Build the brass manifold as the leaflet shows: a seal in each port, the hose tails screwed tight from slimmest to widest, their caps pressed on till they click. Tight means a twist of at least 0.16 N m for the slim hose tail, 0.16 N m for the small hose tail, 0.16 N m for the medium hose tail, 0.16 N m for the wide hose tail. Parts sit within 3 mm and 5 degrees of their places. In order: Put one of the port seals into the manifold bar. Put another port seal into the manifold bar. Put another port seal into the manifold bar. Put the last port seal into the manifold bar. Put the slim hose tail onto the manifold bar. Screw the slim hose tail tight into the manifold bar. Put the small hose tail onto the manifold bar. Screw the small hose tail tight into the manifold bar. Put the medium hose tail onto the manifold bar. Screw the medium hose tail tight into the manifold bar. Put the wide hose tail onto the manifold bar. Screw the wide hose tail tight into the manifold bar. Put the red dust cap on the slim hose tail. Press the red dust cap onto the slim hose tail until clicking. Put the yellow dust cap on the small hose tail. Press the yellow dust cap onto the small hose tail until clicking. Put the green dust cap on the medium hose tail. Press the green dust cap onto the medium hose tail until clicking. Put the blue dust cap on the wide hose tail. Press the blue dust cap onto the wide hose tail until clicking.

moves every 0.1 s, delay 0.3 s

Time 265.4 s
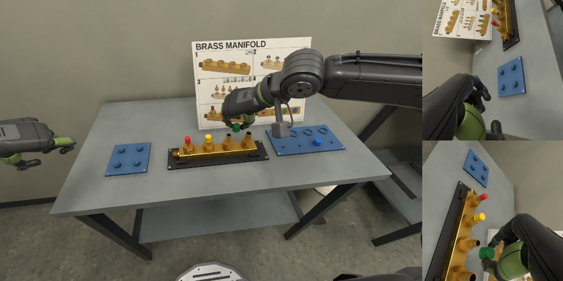C548 R516584341509594533403500524008t515530624i515561625m507545563r490542556l478542550e607532295 L409581310477593530420500440022t517479606i517427607m506457574r490460566l479461560e367546217 E493547

hold
hold
R500506499
R500511499
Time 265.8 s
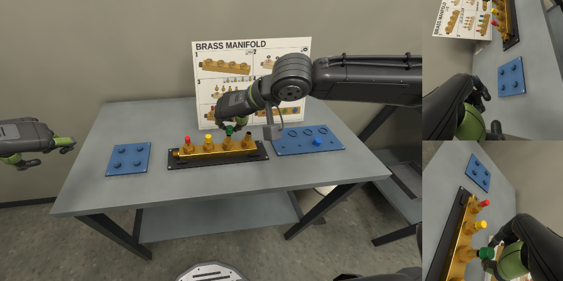C548 R514585340508594533403500523008t515530624i515561625m507545562r490542556l478542550e606532296 L409581310477593530420500440022t517479606i517427607m506457574r490460566l479461560e367546217 E493547

R500512499
R501511499
R501509499
R501506499
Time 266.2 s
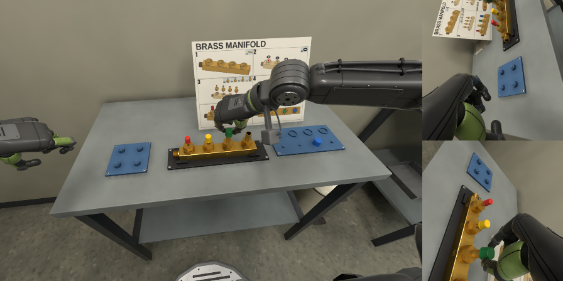C548 R514589340508594533403500523008t515530624i515561625m507545562r490542556l478542550e606533297 L409581310477593530420500440022t517479606i517427607m506457574r490460566l479461560e367546217 E493547

R501503499
hold
hold
Rt501509498i501492498r500501500
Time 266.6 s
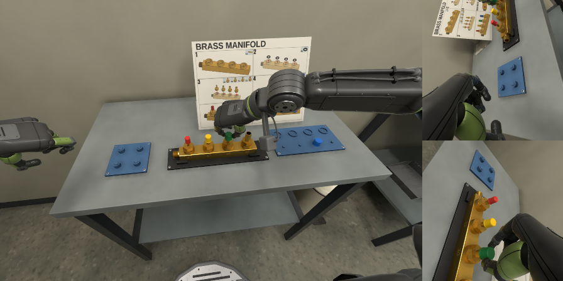C548 R514592340508594533403500523008t515530624i515561625m507545562r490542556l478542550e606535298 L409581310477593530420500440022t517479606i517427607m506457574r490460566l479461560e367546217 E493547

Rt500503499i500497499
Rt500499500i500501500r500499500
Rt501497500i500503500r500499500
Rt501495500i500505500
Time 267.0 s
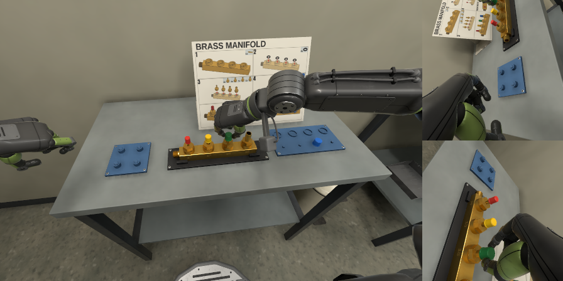C548 R514592340508594533403500523008t515530624i515561626m507545562r490543556l478542550e606535298 L409581310477593530420500440022t517479606i517427607m506457574r490460566l479461560e367546217 E493547

Rt501495500i500507500m500499505r500499504l501498502
Rt500498500i500505500m500499504l501498505
Ri500502500m499500506r500499507l500499504
R501498499m499500506l500499506
